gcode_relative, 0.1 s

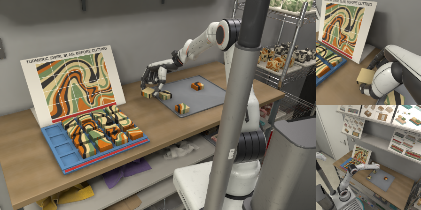R 641 143 75, -30 44 -85, 84 55 -1, 27, tips 21 33 177, 21 100 178, 9 62 93, -14 58 83, -30 58 75. Base. Camera -507 507 724, 80 -29 -52, -32 -95 4

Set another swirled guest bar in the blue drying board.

G91 G1 X0.0 Y-7.1 Z2.6 A-1.5 B-0.7 C-3.5 S12.1
M100 (middle) 0.0 0.6 -1.5
M100 (ring) 0.2 0.9 -0.9
M100 (little) -0.4 0.6 -1.1
